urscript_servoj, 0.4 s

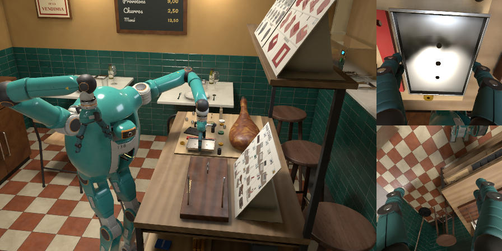R joints 15 130 23 113 137 -94 -53, 301 -320 1194, 0 0 -100, 0 100 0, 126, tips 0 -75 146, 12 74 147, -12 74 147. L joints 88 93 -87 120 -85 71 -18, 381 351 922, 0 0 -100, 45 -89 0, 125, tips 0 69 146, 12 -73 147, -12 -73 147. Torso joints 472. Base. Camera 1212 -988 1767, -51 75 -42, 82 57 1
servoj([0.2659, 2.2687, 0.4054, 1.9798, 2.3860, -1.6489, -0.9252]) # right
rq_move(0) # right
set_thumb([0.000, -0.075, 0.146]) # right
set_index([0.012, 0.074, 0.147]) # right
set_middle([-0.012, 0.074, 0.147]) # right
servoj([1.5399, 1.6283, -1.5206, 2.0957, -1.4853, 1.2430, -0.3213]) # left
rq_move(2) # left
set_thumb([0.000, 0.069, 0.146]) # left
set_index([0.012, -0.073, 0.147]) # left
set_middle([-0.012, -0.073, 0.147]) # left
set_torso([0.472])
set_base([0.000, 0.000, 0.0000])

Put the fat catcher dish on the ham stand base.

servoj([0.2645, 2.2683, 0.4049, 1.9803, 2.3856, -1.6480, -0.9257]) # right
servoj([1.6413, 1.4892, -1.4213, 2.0743, -1.4095, 1.3872, -0.6144]) # left
rq_move(32) # left
set_thumb([0.000, 0.042, 0.150]) # left
set_index([0.012, -0.052, 0.152]) # left
set_middle([-0.012, -0.052, 0.152]) # left
set_base([0.000, 0.000, 0.0001])
